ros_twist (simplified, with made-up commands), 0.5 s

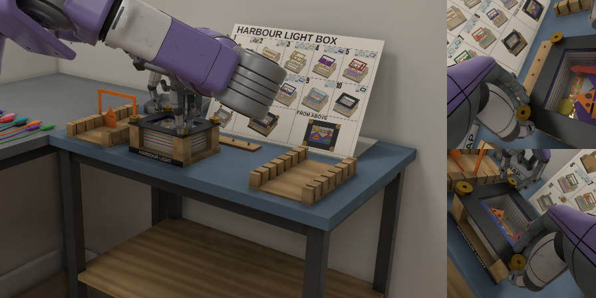R 477 -73 91, 0 0 -100, 90 45 0, 26, tips 15 26 124, 24 67 125, 6 67 125, -10 40 66. L 593 73 91, 0 1 -100, -74 67 0, 26, tips 15 -27 124, 24 -67 125, 6 -67 125, -10 -40 66. Base. Camera -519 -898 503, 77 55 -34, 59 -81 2

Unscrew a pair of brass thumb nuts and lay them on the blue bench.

right_twist: {linear: {x: -0.001, y: -0.001, z: 0.000}, angular: {x: 0.01, y: 0.00, z: -1.05}}
right_gripper: {position: 0.018}
right_thumb: {thumb_x: 0.000, thumb_y: 0.008, thumb_z: 0.000}
right_index: {index_x: 0.000, index_y: -0.009, index_z: 0.000}
right_middle: {middle_x: 0.000, middle_y: -0.008, middle_z: -0.002}
right_ring: {ring_x: 0.000, ring_y: 0.000, ring_z: 0.000}
left_twist: {linear: {x: 0.001, y: 0.000, z: 0.000}, angular: {x: 0.00, y: -0.02, z: -1.04}}
left_gripper: {position: 0.017}
left_thumb: {thumb_x: 0.001, thumb_y: -0.011, thumb_z: -0.001}
left_index: {index_x: 0.000, index_y: 0.009, index_z: 0.000}
left_middle: {middle_x: 0.000, middle_y: 0.009, middle_z: 0.000}
left_ring: {ring_x: 0.000, ring_y: 0.000, ring_z: 0.000}
cmd_vel: {linear: {x: 0.000, y: 0.000}, angular: {z: 0.000}}
